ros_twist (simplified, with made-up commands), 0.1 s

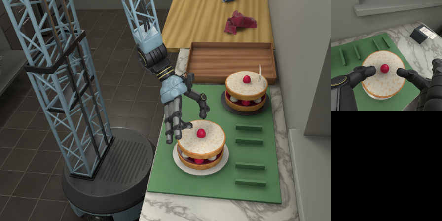R 616 -335 168, 61 -38 -69, -44 -89 11, 50, tips 0 -39 162, 30 118 162, 0 34 162, -30 114 166. Camera 791 -1129 955, -25 70 -67, 96 26 -8

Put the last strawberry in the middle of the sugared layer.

twist: {linear: {x: -0.139, y: 0.080, z: 0.075}, angular: {x: 0.00, y: 0.00, z: 0.00}}
gripper: {position: 0.065}
thumb: {thumb_x: 0.000, thumb_y: 0.000, thumb_z: 0.000}
index: {index_x: 0.000, index_y: 0.000, index_z: 0.000}
middle: {middle_x: 0.000, middle_y: 0.000, middle_z: 0.000}
ring: {ring_x: 0.000, ring_y: 0.000, ring_z: 0.000}
